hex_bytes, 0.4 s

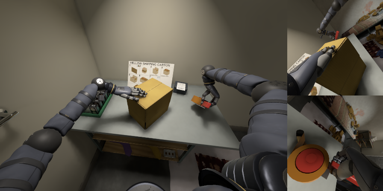R 426 479 459, -34 91 -25, 84 18 -51, 16, tips 17 29 124, 23 60 126, 5 59 125, -12 58 122, -27 57 109. L -76 441 434, 34 94 4, -93 34 -12, 30, tips 55 -104 74, 27 -143 97, 5 -153 102, -18 -145 98, -40 -125 83. Base. Head -19 41. Camera 1397, 0 66 75, 100 0 0

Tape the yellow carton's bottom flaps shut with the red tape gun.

6255BA85FB16815C09FD3800800800800800800800800800800800800800800800800800800800800800D7E800800800800800800800800800800800800800800800800800800800800
